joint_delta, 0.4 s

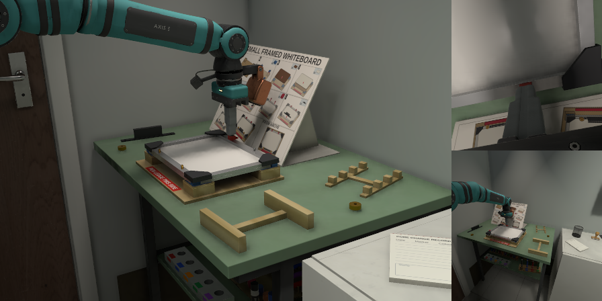R joints 1 14 92 0 74 4, 789 -16 872, 0 0 -100, 9 100 0, 0. Base. Camera 58 -1116 1258, 52 80 -32, 83 -56 -5

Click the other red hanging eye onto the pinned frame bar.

R492490485500526572527 B500500500
